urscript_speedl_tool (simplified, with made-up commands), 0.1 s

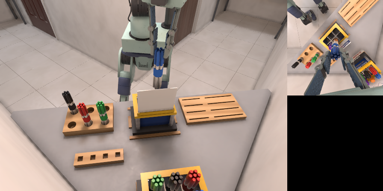R 48 256 423, -1 100 0, 92 1 -39, 26. Base. Camera 625, 0 73 68, 100 0 0

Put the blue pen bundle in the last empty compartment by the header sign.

speedl(in_tool([0.026, 0.098, 0.069, 0.00, 0.00, 0.00]), a=5)
rq_move(255)
set_base([0.000, 0.000, 0.00])
